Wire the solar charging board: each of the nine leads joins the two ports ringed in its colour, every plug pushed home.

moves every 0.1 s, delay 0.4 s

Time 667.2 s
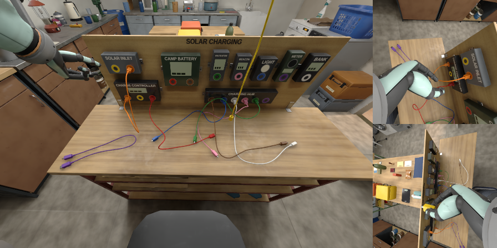C550 R536468335448531579550586499001t516529604i513547606m506538552e584487267 L431546337555545571564423500010t513477605i512444605m505464562e375521253 E500542

R501499498
hold
hold
hold
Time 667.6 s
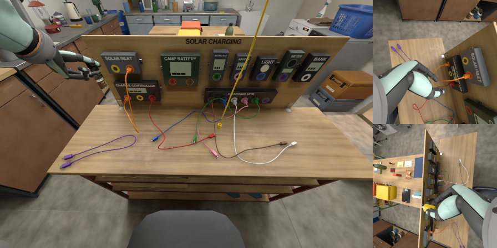C550 R536468335447531579550586500001t515529604i513547606m506538552e584487267 L431546337554545571564423500010t513477605i512444605m505464562e374521253 E500542

R501498498
hold
hold
hold
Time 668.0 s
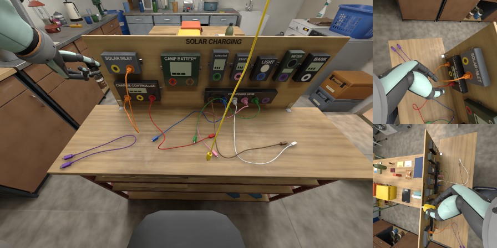C550 R536469335447531579550586500001t515529604i513547606m506538552e584487267 L431546337554545571564423500010t513477605i512444605m505464562e374521253 E500542

hold
hold
hold
hold
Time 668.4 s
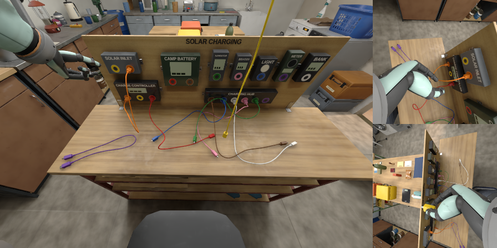C550 R536468334447531579550586500001t515529604i513547606m506538552e584487267 L431546337554545571564423500010t513477605i512444605m505464562e374521253 E500542

Rt500526488
hold
hold
hold
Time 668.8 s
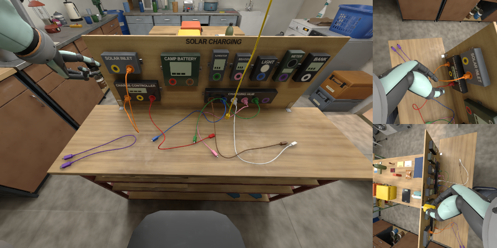C550 R536468334447531579550586500001t515529604i513547606m506538552e584487267 L431546337554545571564423500010t513477605i512444605m505464562e374521253 E500542

hold
hold
hold
hold
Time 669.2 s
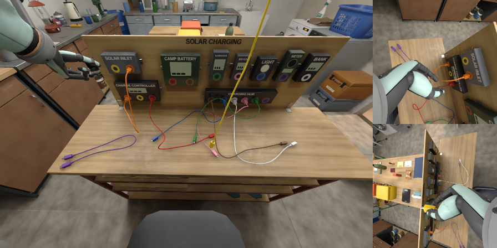C550 R536468334447531579550586500001t512530604i513547606m506538552e584487267 L431546337554545571564423500010t513477605i512444605m505464562e374521253 E500542

Rt506525488
hold
hold
hold
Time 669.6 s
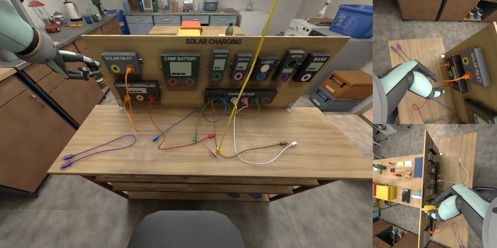C550 R536468334447531579550586500000t510530604i514547606m506538552e584487267 L431546337554545571564423500010t513477605i512444605m505464562e374521253 E500542

hold
Rt508525489
hold
hold
